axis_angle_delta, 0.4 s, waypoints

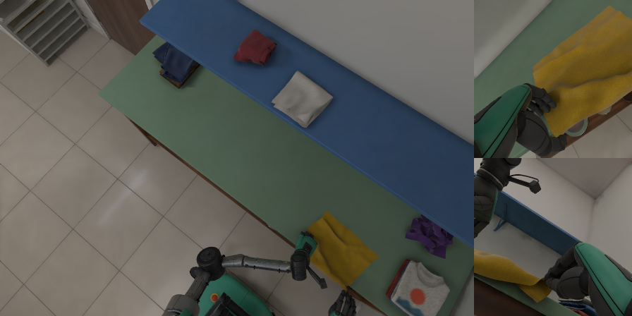R 514 -229 23, 98 15 -14, 13 2 99, 0, tips 13 42 124, 20 48 125, 4 48 125, -13 47 121, -28 49 109. L 560 -8 19, -11 0 -99, -99 6 11, 51, tips 15 -14 124, 21 -81 126, 4 -80 126, -13 -80 121, -27 -83 109. Base. Camera 439 242 1219, 21 17 -96, 61 -80 0

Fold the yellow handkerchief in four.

right position: 0.0 0.0 -0.1; rotation: 0.07 0.01 -1.00 0.5; gripper: 0.1; thumb: 0.4 1.8 -0.7; index: -0.1 -1.1 -0.5; middle: 0.0 -0.4 -0.3; ring: 0.0 0.0 0.0; little: 0.0 0.0 0.0
left position: 0.8 0.2 -0.3; rotation: 0.32 0.94 0.12 0.4; gripper: 5.6; thumb: 0.0 0.0 0.0; index: 0.0 -0.3 0.0; middle: 0.0 -0.4 0.0; ring: 0.0 0.0 0.0; little: 0.0 0.0 0.0
base: 0.0 0.0 0.0
